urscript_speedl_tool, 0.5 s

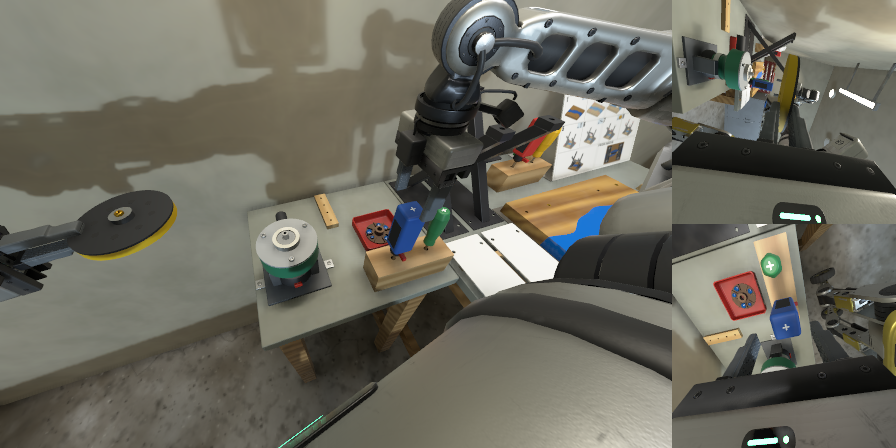R 130 247 283, 0 100 0, 31 0 -95, 71. L -353 238 193, 90 0 43, 0 -100 0, 13. Base. Head -30 48. Camera 498, 0 74 67, 100 0 0

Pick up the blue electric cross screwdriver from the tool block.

speedl(in_tool([0.003, 0.005, 0.104, 0.00, 0.00, 0.03]), a=5) # right
rq_move(90) # right
speedl(in_tool([0.000, 0.000, 0.000, 0.00, 0.00, 0.00]), a=5) # left
rq_move(255) # left
set_base([0.000, 0.000, 0.000])
set_head([0.00, 0.00])
